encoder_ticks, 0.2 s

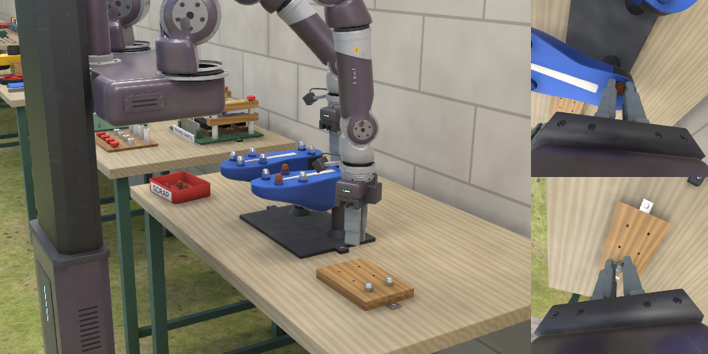R joints 26 37 67 70 -1 6 35, 338 -323 117, 0 0 -100, 86 50 0, 16. L joints -30 52 47 38 0 43 -48, 486 -56 192, 0 -1 -100, 98 22 0, 16. Torso joints 927. Base. Camera -439 -1363 641, 46 84 -30, 87 -49 -1
2339,2469,2805,2846,2038,2119,2446,16,1709,2637,2583,2481,2050,2533,1506,16,927,0,0,2048

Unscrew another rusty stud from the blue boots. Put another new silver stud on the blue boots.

2336,2396,2804,2900,2040,2142,2448,12,1710,2642,2593,2463,2055,2540,1856,0,930,0,0,2048
